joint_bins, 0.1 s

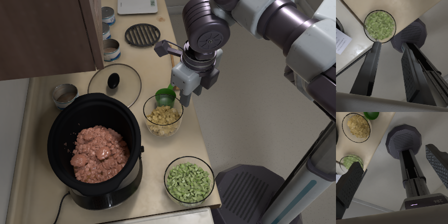R joints 158 -11 -135 84 -24 71 -157, 440 76 1422, 0 0 -100, 0 -100 0, 104. L joints 23 130 0 133 -70 44 129, 279 402 1343, 10 -8 -99, -11 -99 7, 33. Torso joints 904. Camera 66 797 1869, 35 -50 -79, -81 -58 1

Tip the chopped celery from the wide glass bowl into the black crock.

128 128 128 129 128 127 128 255 142 123 101 131 135 114 114 59 129
